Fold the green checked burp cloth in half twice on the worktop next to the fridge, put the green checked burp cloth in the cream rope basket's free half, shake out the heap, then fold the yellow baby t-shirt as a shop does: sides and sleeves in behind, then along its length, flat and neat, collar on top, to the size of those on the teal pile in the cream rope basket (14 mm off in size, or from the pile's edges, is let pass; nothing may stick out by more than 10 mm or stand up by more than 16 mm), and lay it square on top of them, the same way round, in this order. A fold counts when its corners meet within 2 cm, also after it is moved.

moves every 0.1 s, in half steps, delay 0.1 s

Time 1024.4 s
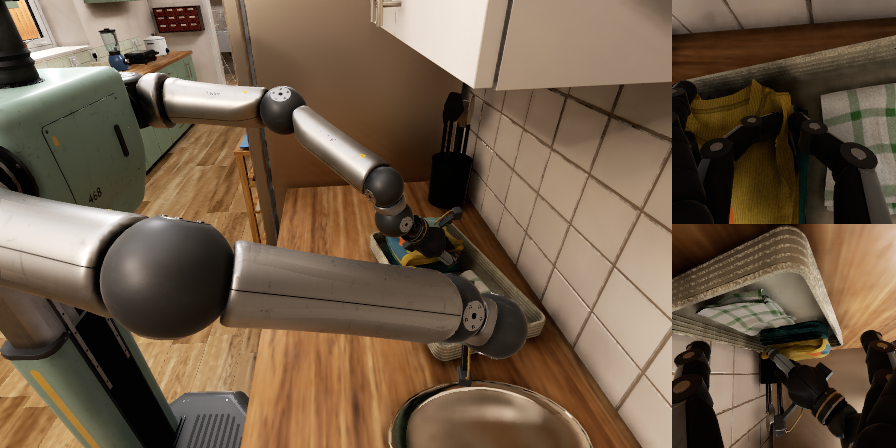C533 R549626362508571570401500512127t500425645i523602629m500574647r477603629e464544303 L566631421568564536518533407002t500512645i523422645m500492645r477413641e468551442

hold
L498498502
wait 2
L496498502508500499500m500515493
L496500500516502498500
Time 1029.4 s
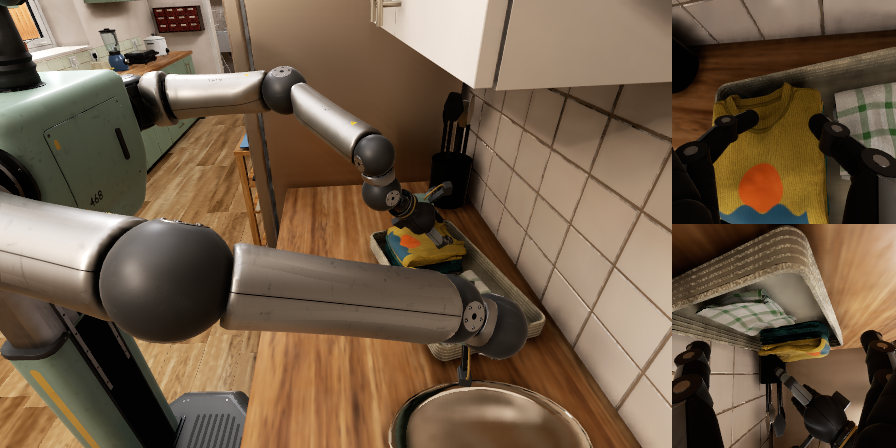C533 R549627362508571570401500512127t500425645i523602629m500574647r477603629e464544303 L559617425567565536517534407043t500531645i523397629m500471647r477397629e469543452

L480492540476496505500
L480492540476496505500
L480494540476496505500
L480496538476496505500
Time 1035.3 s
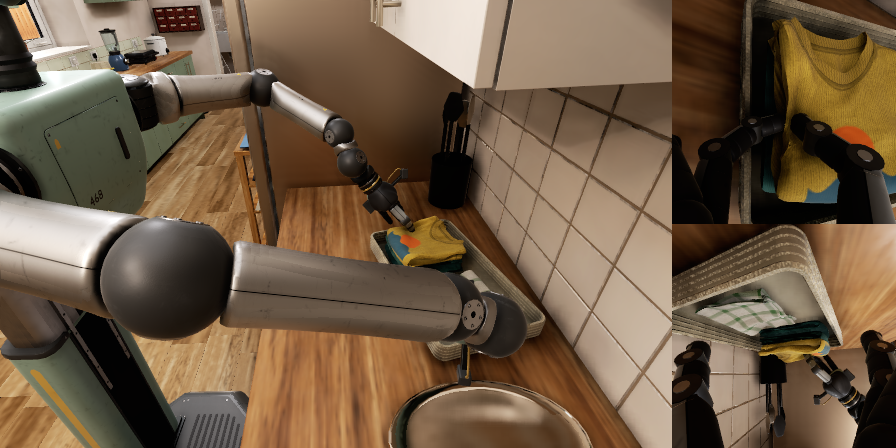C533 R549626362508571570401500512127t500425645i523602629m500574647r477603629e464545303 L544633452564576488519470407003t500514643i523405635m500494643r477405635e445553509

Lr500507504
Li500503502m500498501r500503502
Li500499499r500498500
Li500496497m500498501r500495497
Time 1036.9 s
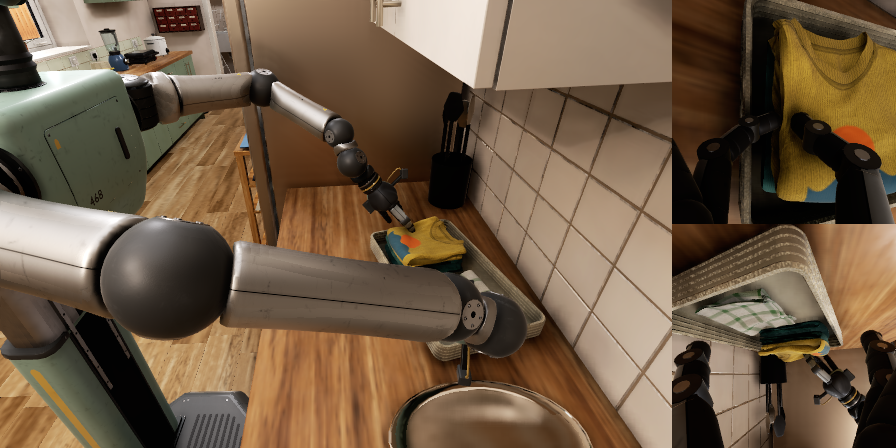C533 R549626362508571570401500512127t500425645i523602629m500574647r477603629e464545303 L544633452564576488519470406007t500515645i523400631m500490646r477400632e445553509

Li500499499
hold
hold
hold
Li500501500
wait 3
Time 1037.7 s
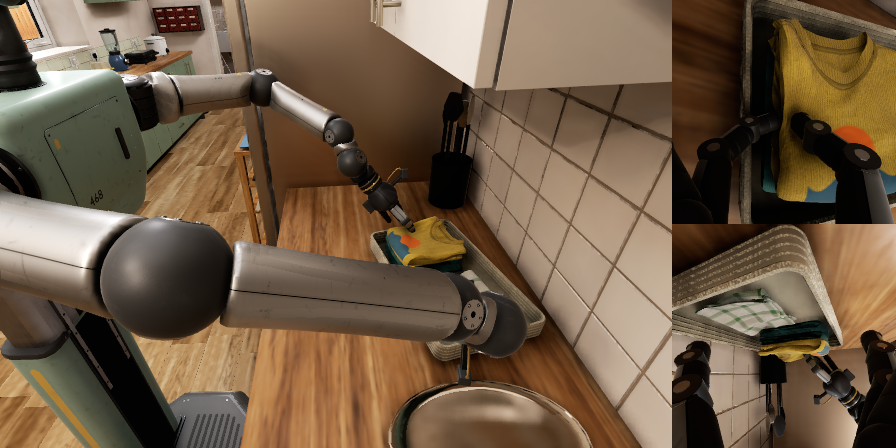C533 R549626362508571570401500512127t500425645i523602629m500574647r477603629e464545303 L544633452564576488518470406007t500515645i523400631m500490646r477400631e445553509

hold
Li500499500
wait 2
Li500501501
hold
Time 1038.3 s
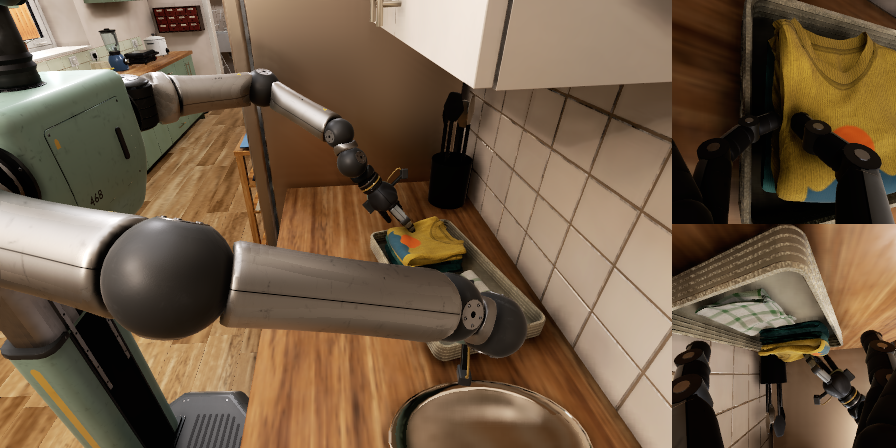C533 R549626362508571570401500512127t500425645i523602629m500574647r477603629e464545303 L544633452564576488519470406007t500515645i523399631m500490646r477400631e445553509

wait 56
L498500498
hold
L498502498
Lt500499500m500502500
Lt500495498i500502501m500507498r500502502
Lt500491496i500505504m500514494r500506505
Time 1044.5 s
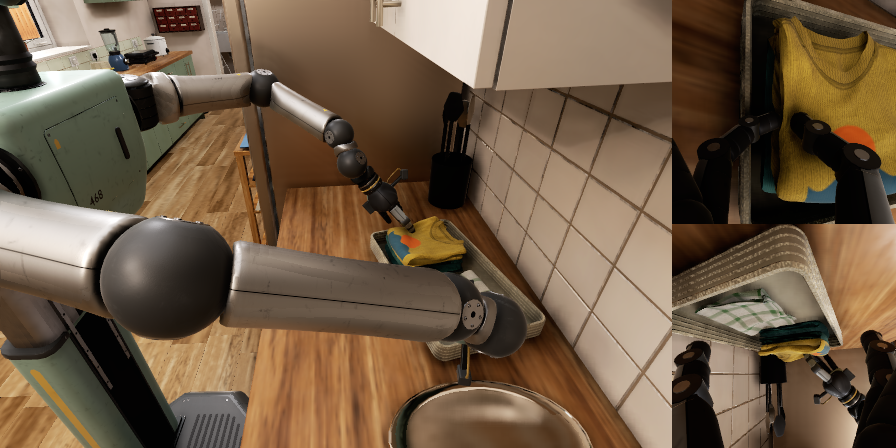C533 R549626362508571570401500512127t500425645i523602629m500574647r477603629e464545303 L544633452564576488519470407006t500514645i523399631m500490646r477400631e445553509

Lt500488495i500506505m500517492
Li500506505r500506505
Li500507505r500507505
Li500507505r500507505
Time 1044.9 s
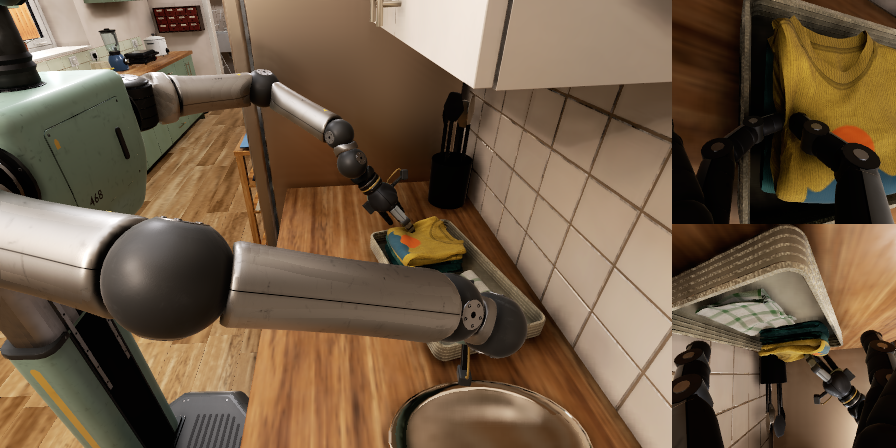C533 R549626362508571570401500512127t500425645i523602629m500574647r477603629e464545303 L544633452564576488518470407001t500513644i523406636m500494645r477405636e445553509

Li500507504
Li500507504r500505503
hold
Li500506503
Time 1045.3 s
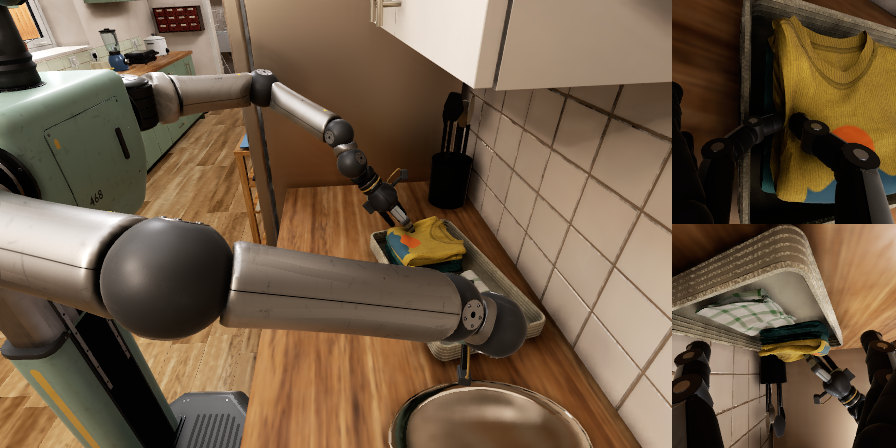C533 R549626362508571570401500512127t500425645i523602629m500574647r477603629e464545303 L544633452564576488518470407001t500513644i523414641m500494645r477413641e445553509

Lr500503502
Li500505502r500503502
Li500504502
Lr500501500
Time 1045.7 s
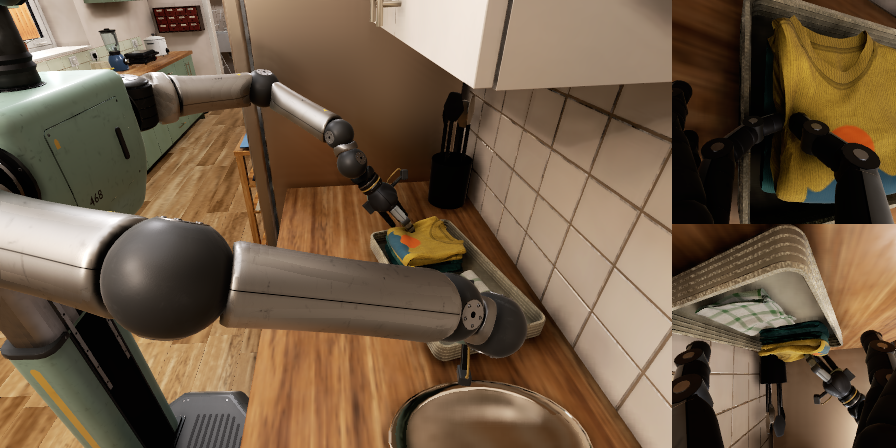C533 R549626362508571570401500512127t500425645i523602629m500574647r477603629e464545303 L544633452564576488518470407001t500513644i523420644m500494645r477416643e445553509

Li500502501r500499499
Lr500499499
Lr500502501
L498498500
L498496500
L498496500r500502501
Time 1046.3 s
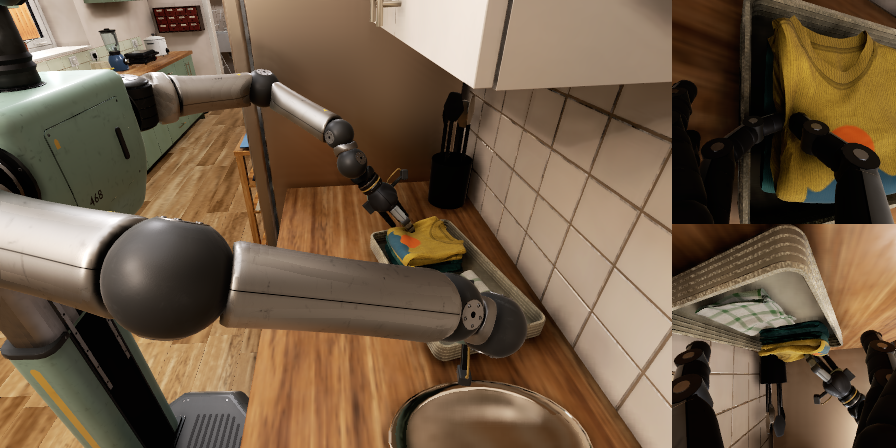C533 R549626362508571570401500512127t500425645i523602629m500574647r477603629e464545303 L544633452564576488518470407001t500513644i523422645m500494645r477418643e445553509

L498494500
hold
L498494500r500501500
hold
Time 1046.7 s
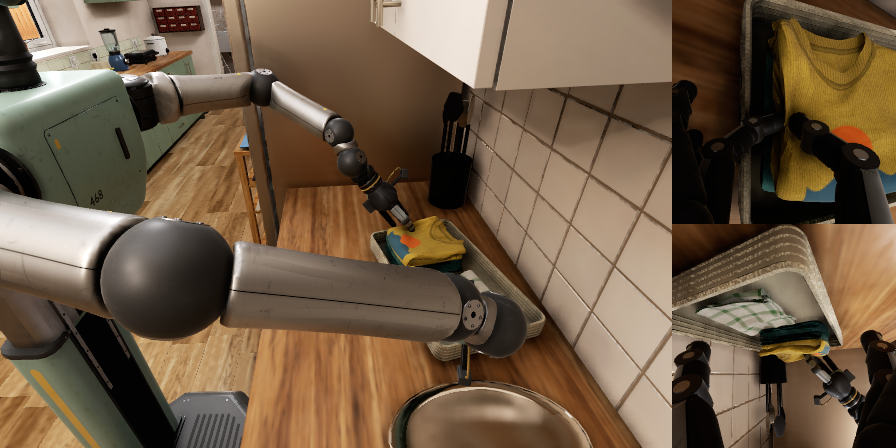C533 R549626362508571570401500512127t500425645i523602629m500574647r477603629e464545303 L544632452564576488519470406001t500513644i523422645m500494645r477419644e445553509

Lr500501500
L498498500r500502501
L498498502
L498498504
L496498504
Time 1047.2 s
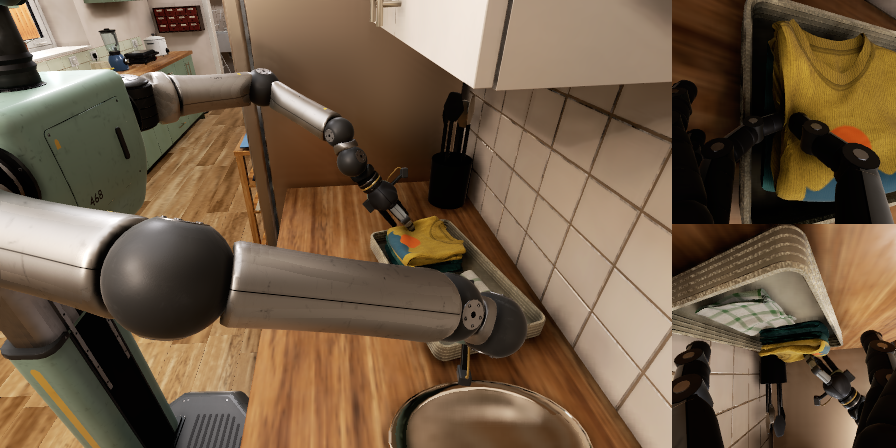C533 R549626362508571570401500512127t500425645i523602629m500574647r477603629e464545303 L544632452564576488519470406001t500513644i523422645m500494645r477421645e444553509

L496498504
L498498504
L498498504
hold
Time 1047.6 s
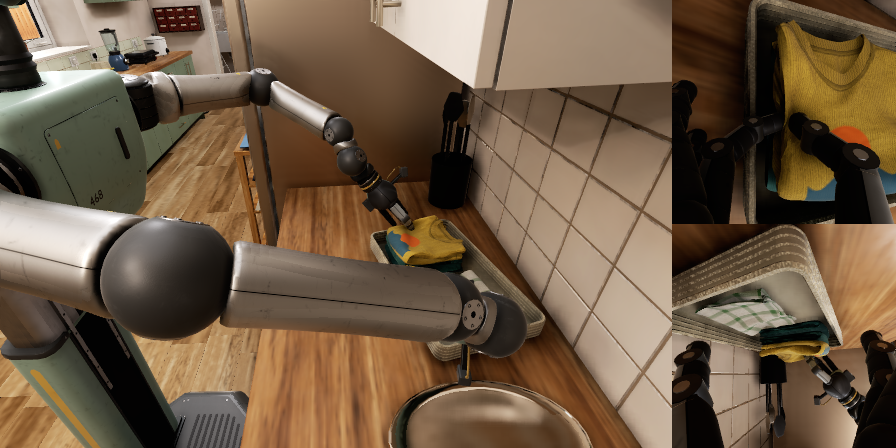C533 R549626362508571570401500512127t500425645i523602629m500574647r477603629e464545303 L544632453564576488519470406001t500513644i523422645m500494645r477422645e444553510

hold
L498498500
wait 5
L496498500
hold
L498498502
L498500502
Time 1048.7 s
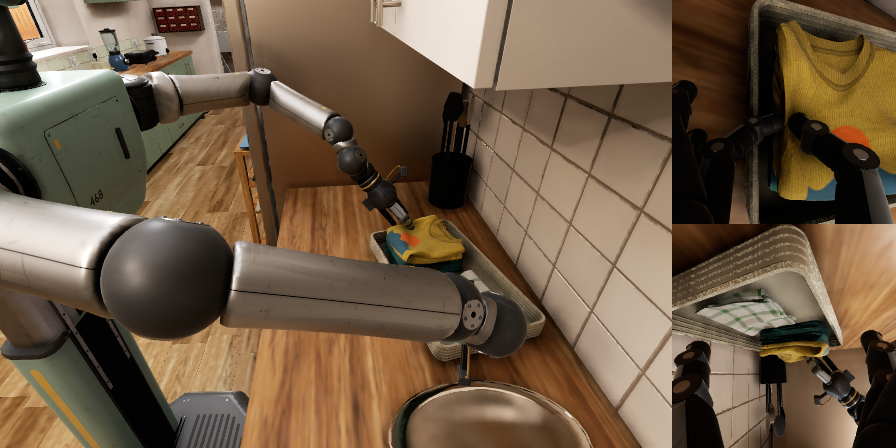C533 R549626362508571570401500512127t500425645i523602629m500574647r477603629e464545303 L544632454564576488518470406001t500513644i523422645m500494645r477422645e444553510

L496500502
L496500502
L496498504
hold
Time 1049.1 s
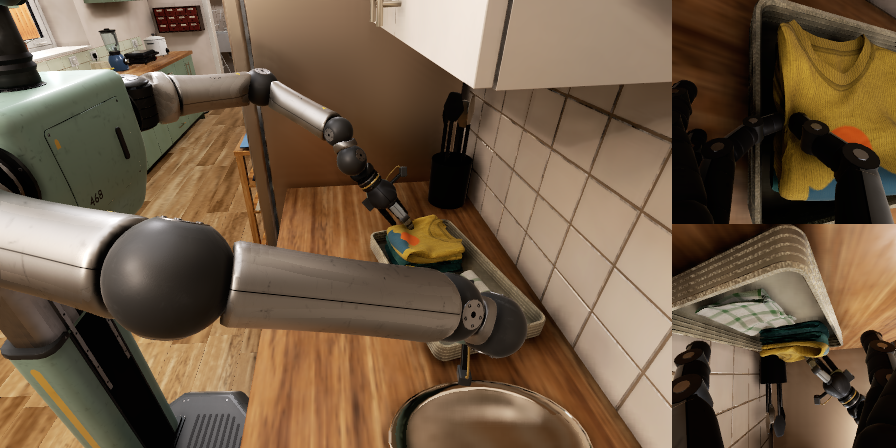C533 R549626362508571570401500512127t500425645i523602629m500574647r477603629e464545303 L544632454564576488518470406001t500513644i523422645m500494645r477422645e443553510

hold
L498498500
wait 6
L498498500500502500500
L498500500500504500500
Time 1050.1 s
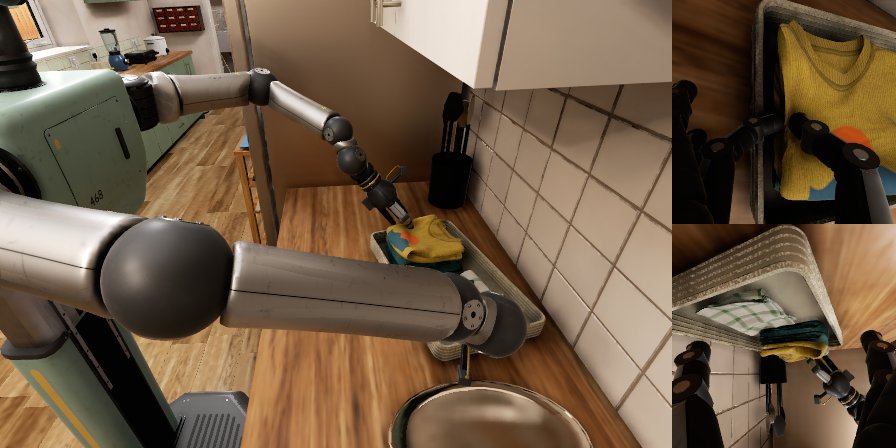C533 R549626362508571570401500512127t500425645i523602629m500574647r477603629e464545303 L544632455564576488518470406001t500513644i523422645m500494645r477422645e443553511

L498500500500504500500
L498500498500506500500
L498498498500508500500
L498498498500508500500
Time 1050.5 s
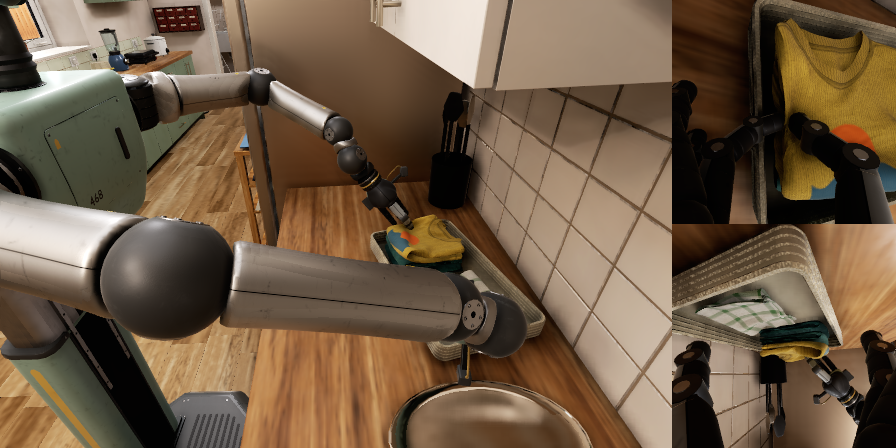C533 R549626362508571570401500512127t500425645i523602629m500574647r477603629e464545303 L544633455563576485515470406001t500513644i523422645m500494645r477422645e443553511

L498498498500508498500
L498500498500508498500
L498500498500506500500
L498500498500506500500
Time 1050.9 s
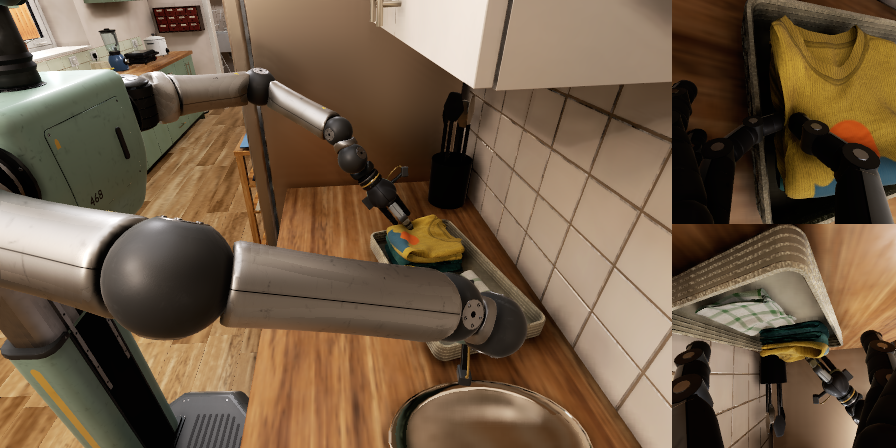C533 R549626362508571570401500512127t500425645i523602629m500574647r477603629e464545303 L544633455563575482509470405001t500513644i523422645m500494645r477422645e442553512

L498498498500506500500
hold
L498498498500502500500
hold
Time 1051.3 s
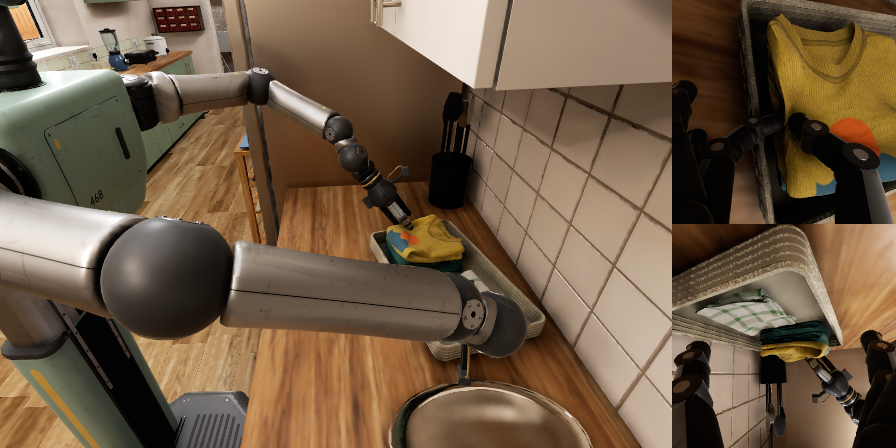C533 R549626362508571570401500512127t500425645i523602629m500574647r477603629e464545303 L544633455562576480506470405001t500512644i523422645m500494645r477422645e442553512

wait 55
Lt500490496i500498499m500513494r500499499
Lt500494498i500489494m500506497r500490494
Lt500501500i500480488m500496501r500481488
Lt500504501m500492502r500482489
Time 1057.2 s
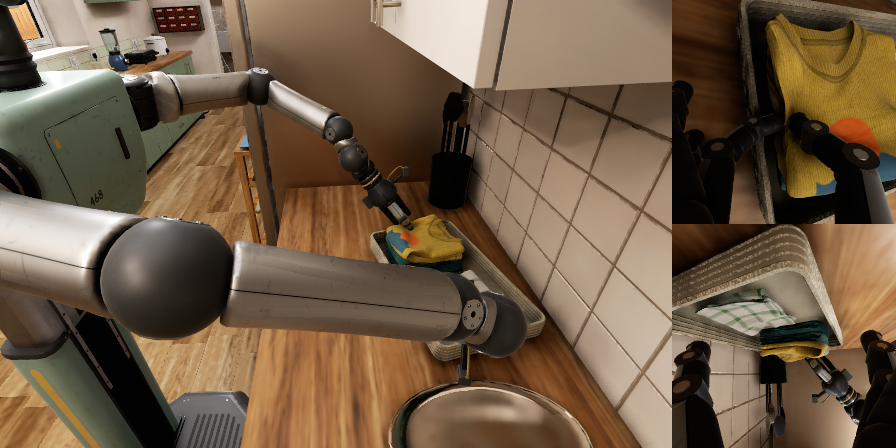C533 R549626362508571570401500512127t500425645i523602629m500574647r477603629e464545303 L544633455562576480506470405001t500513644i523417643m500493645r477418643e442553512

L498496498i500487491m500491502r500487491
Lt500504501i500491493m500493502r500492494
Lt500505501m500495501r500494495
Lm500498500
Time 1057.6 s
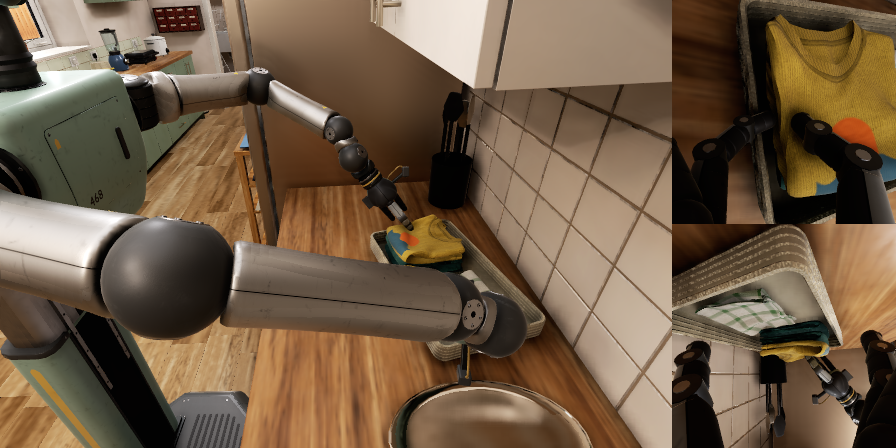C533 R549626362508571570401500512127t500425645i523602629m500574647r477603629e464545303 L544633454562576480506470405013t500516645i523399631m500485647r477401632e442553512

Lt500505500m500498499
Lt500505500
L498496500m500499500
Lt500501500
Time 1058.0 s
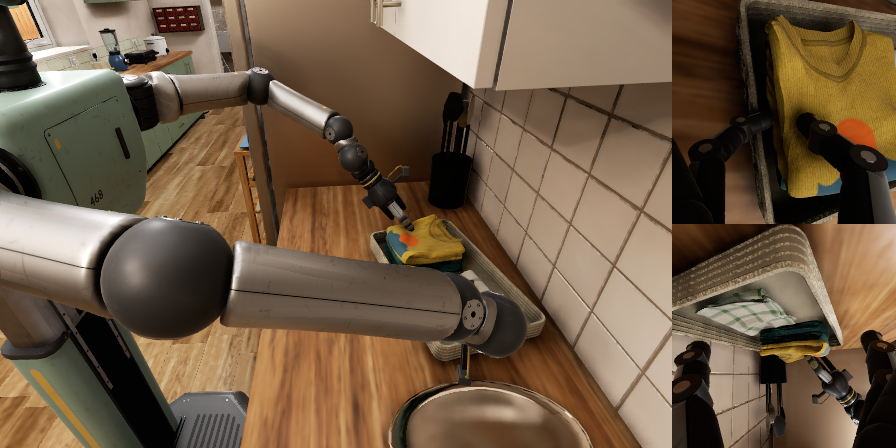C533 R549626362508571570401500512127t500425645i523602629m500574647r477603629e464545303 L544633454562576480506470405020t500521645i523397629m500483646r477398629e442553512

Lm500499501
L498496498t500499500m500499500
L498494500m500499500
L498492500
L498492500t500501500m500498500
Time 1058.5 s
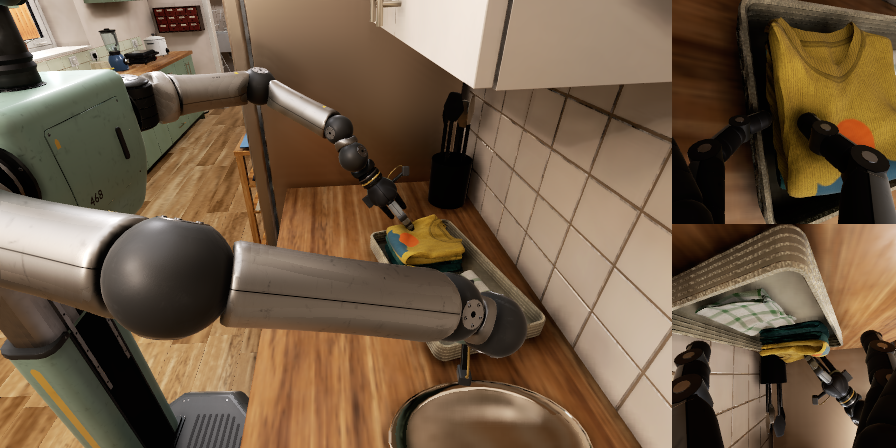C533 R549626362508571570401500512127t500425645i523602629m500574647r477603629e464545303 L544632455562576479506470405021t500521645i523397629m500482647r477398629e442552512

hold
L496492500t500502500m500497500
L496486500t500502500m500498500
L498480498t500503500m500498500
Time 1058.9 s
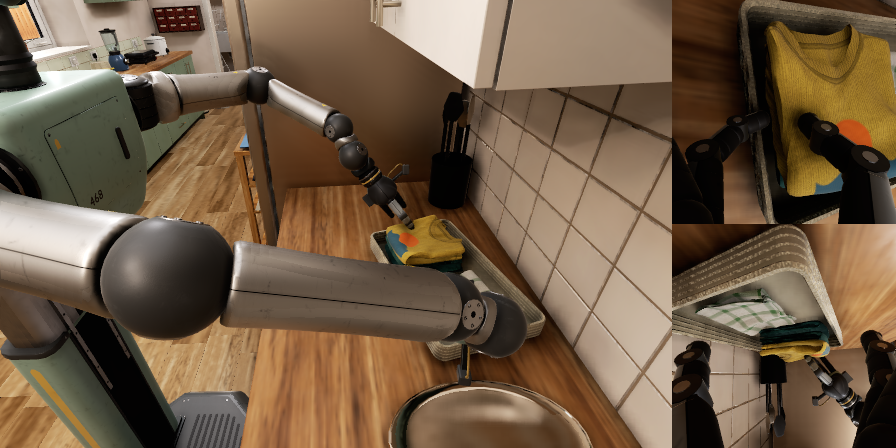C533 R549626362508571570401500512127t500425645i523602629m500574647r477603629e464545303 L544631455562576479506470405024t500522645i523397629m500480647r477398629e441552513

L498480498m500498500
L498480498t500502500m500498500
L498482498t500503500m500497500
L498482498
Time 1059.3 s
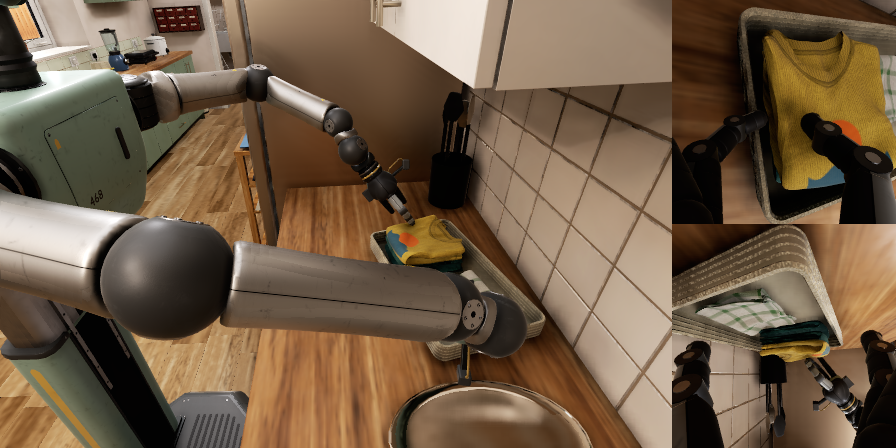C533 R549626362508571570401500512127t500425645i523602629m500574647r477603629e464545303 L544627455562576479506470405029t500524645i523397629m500477647r477398629e441550513

L500480498t500503500m500497500
L500478498
L498480498t500503500m500497500
L498486498
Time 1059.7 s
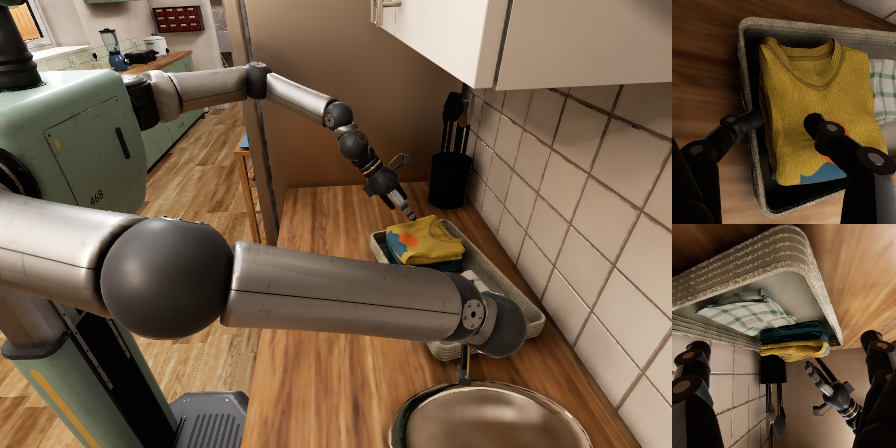C533 R549626362508571570401500512127t500425645i523602629m500574647r477603629e464545303 L544623455562576479506469405035t500527645i523397629m500474647r477398629e441549513

L498492498
hold
hold
L498498498t500502500m500498500
L502500496502498502500
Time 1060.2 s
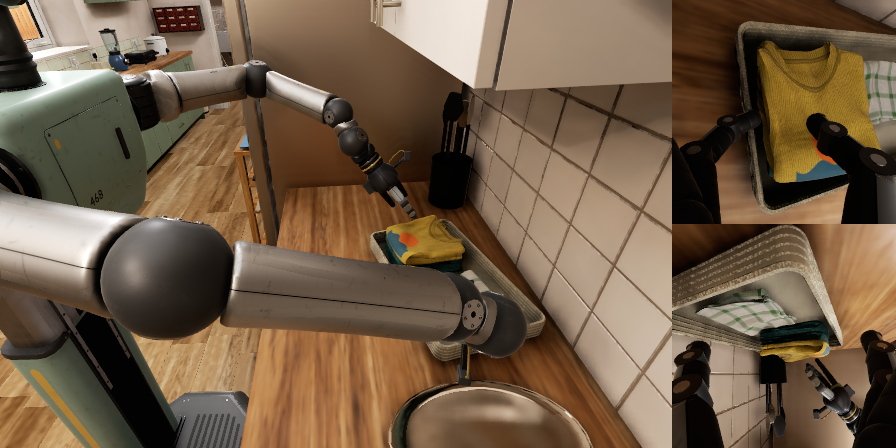C533 R549626362508571570401500512127t500425645i523602629m500574647r477603629e464545303 L544622455562576479506470405039t500529645i523397629m500472647r477398629e441548513

L503502494t500502500
L503502494502498504500t500504500m500497500
L503502494500496504500t500502500m500498500
L505500491500496502500t500505500m500495500
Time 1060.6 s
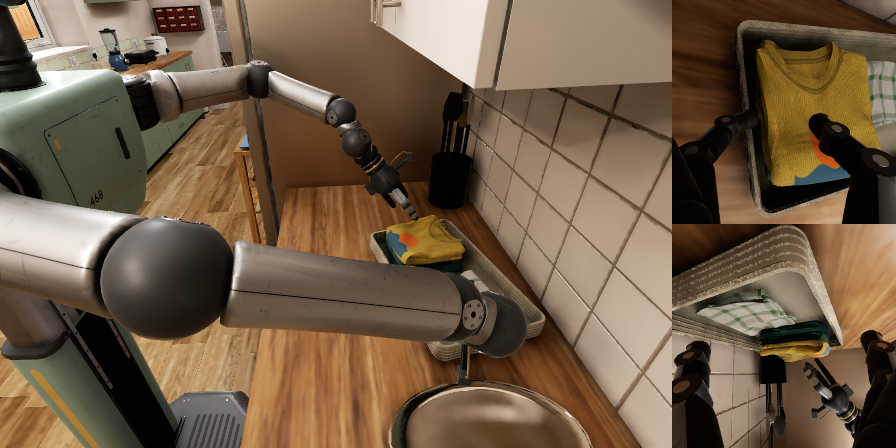C533 R549626362508571570401500512127t500425645i523602629m500574647r477603629e464545303 L545622454561577481508471405044t500532645i523397629m500470647r477398629e443548512

L503500494502498502500t500502500m500498500
L504500496502498504500t500505500m500496500
L503500494t500502500m500499500
L503502494502496502500t500505500m500495500
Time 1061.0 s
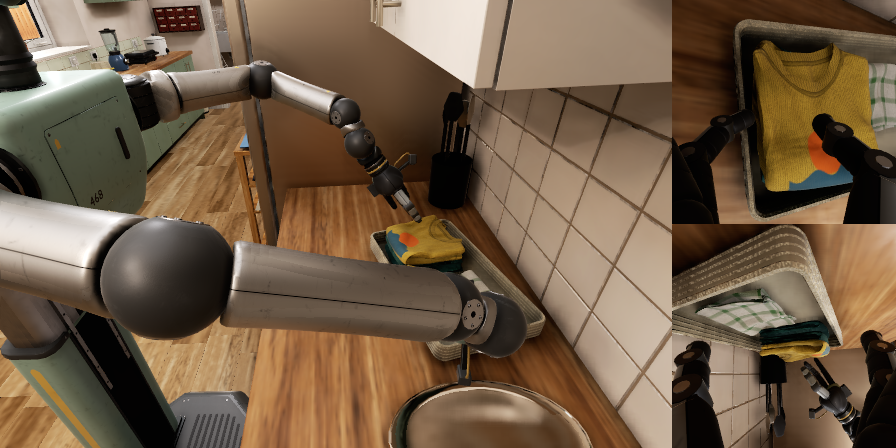C533 R549626362508571570401500512127t500425645i523602629m500574647r477603629e464545303 L547623452559579483510472405051t500535645i523397629m500466647r477398629e445548509

L504502496502496504500t500502500m500498500
L503502494500498504500t500505500m500495500
L505500491500498502500t500502500m500498500
L503502494502496502500t500505500m500495500
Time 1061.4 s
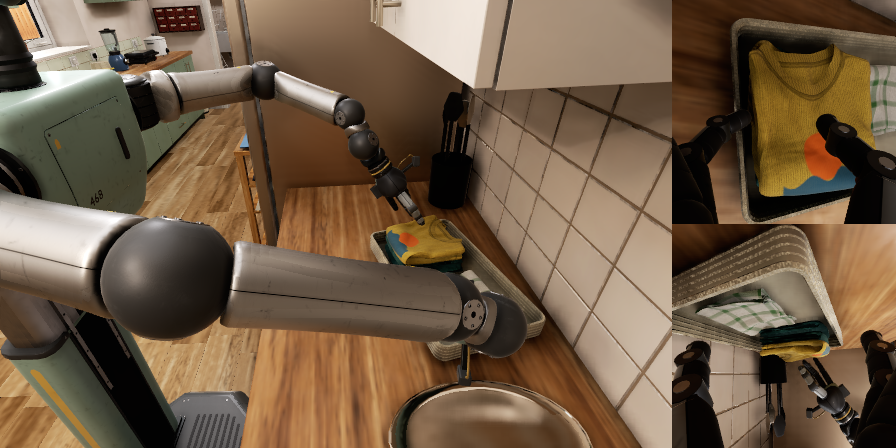C533 R549626362508571570401500512127t500425645i523602629m500574647r477603629e464545303 L548624451558580485513473405058t500538645i523397629m500463647r477398629e448548506

L503500494502496504500t500502500m500498500
L503500494t500505500m500495500
L503500494500498502500t500502500m500498500
L503502494502498504500t500505500m500495500
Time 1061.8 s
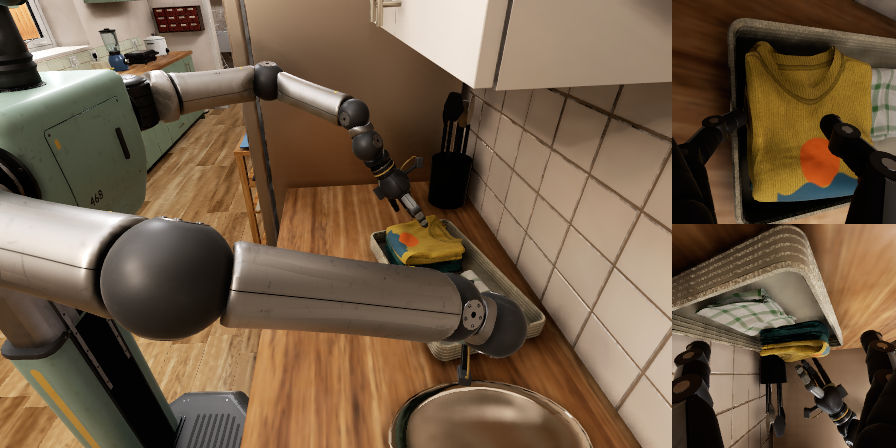C533 R549626362508571570401500512127t500425645i523602629m500574647r477603629e464544303 L549625450557581487516474405065t500542645i523397629m500459647r477398629e450548503

L503502494502498504500t500503500m500498500
L503500494500496502500t500506500m500495500
L503502494500498502500t500508500m500493500
L502504496t500510500m500490500
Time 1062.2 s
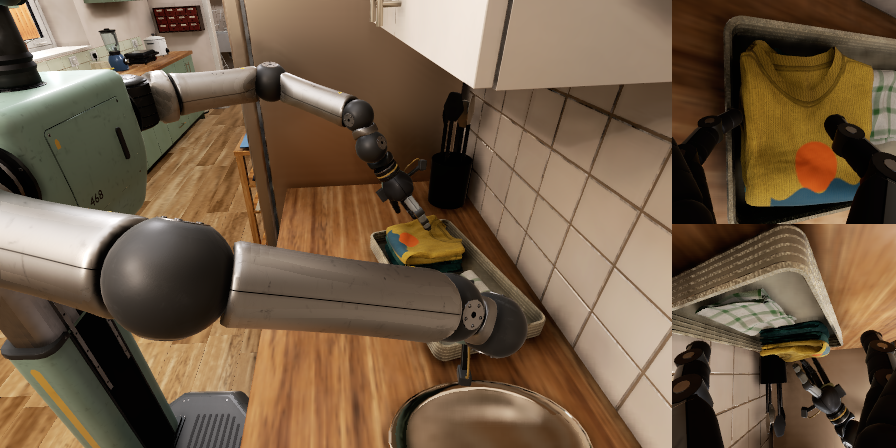C533 R549626362508571570401500512127t500425645i523602629m500574647r477603629e464544303 L551625449555583489518475405073t500546645i523397629m500455647r477398629e452548500

L498506498t500509500m500492500
L498504496
L498504496
L498506496
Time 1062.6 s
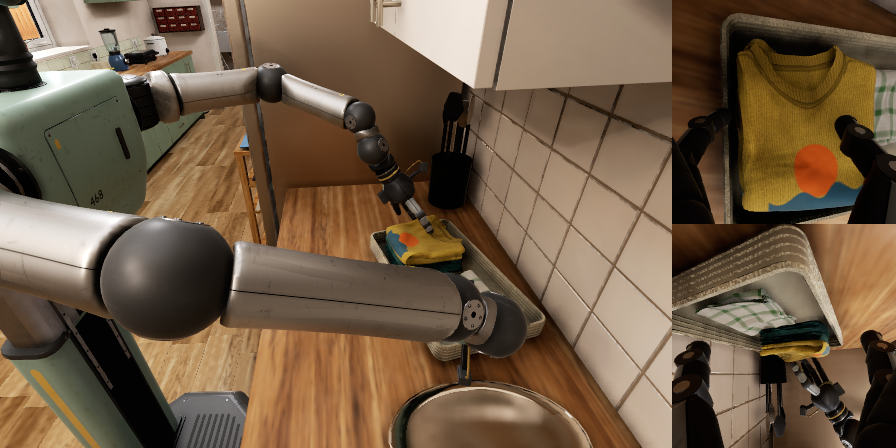C533 R549626362508571570401500512127t500425645i523602629m500574647r477603629e464544303 L551627448554583489518475405091t500555645i523397629m500447647r477398629e453548499

L498506496
L498504496
L498504496
L497504494
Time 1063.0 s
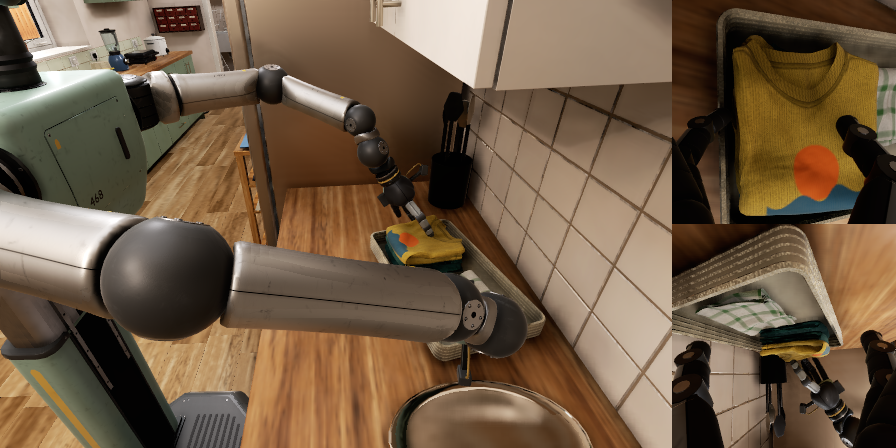C533 R549626362508571570401500512127t500425645i523602629m500574647r477603629e464544303 L551628447554583489518476405092t500556645i523397629m500446647r477398629e453549499

L499502492
L499500492e510494485
L499500492e509496487
L499500494
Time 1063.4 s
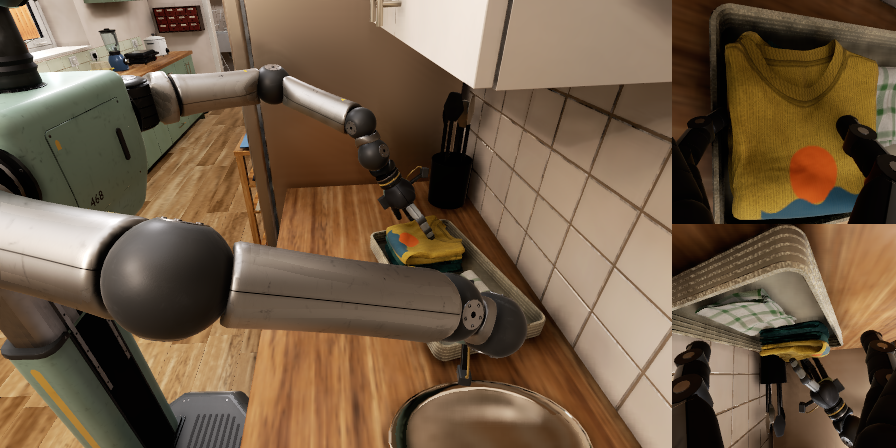C533 R549627362508571570401500512127t500425645i523602629m500574647r477603629e464545303 L551629446554583489518476405092t500556645i523397629m500446647r477398629e454549498

L499500494
L498502496
L497500494
hold
